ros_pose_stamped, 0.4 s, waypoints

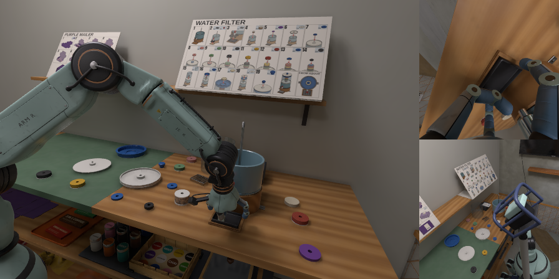R 315 -494 34, 33 0 -94, 94 1 33, 92, tips 0 28 99, 58 34 146, -58 34 146. Base. Camera -280 -638 484, 90 32 -29, 34 -94 5
pose: {position: {x: 0.3149, y: -0.4944, z: 0.0336}, orientation: {x: 0.693, y: 0.701, z: 0.119, w: 0.118}}
gripper: {position: 0.0922}
thumb: {thumb_x: 0.0000, thumb_y: 0.0275, thumb_z: 0.0992}
index: {index_x: 0.0582, index_y: 0.0336, index_z: 0.1462}
middle: {middle_x: -0.0584, middle_y: 0.0339, middle_z: 0.1464}
base: {forward: 0.0000, left: 0.0000, turn_left: 0.000}

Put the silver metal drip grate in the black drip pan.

pose: {position: {x: 0.2954, y: -0.4542, z: 0.0489}, orientation: {x: 0.733, y: 0.655, z: 0.135, w: 0.127}}
gripper: {position: 0.0925}
thumb: {thumb_x: 0.0000, thumb_y: 0.0274, thumb_z: 0.0993}
index: {index_x: 0.0580, index_y: 0.0333, index_z: 0.1463}
middle: {middle_x: -0.0589, middle_y: 0.0341, middle_z: 0.1462}
base: {forward: 0.0002, left: 0.0005, turn_left: 0.000}
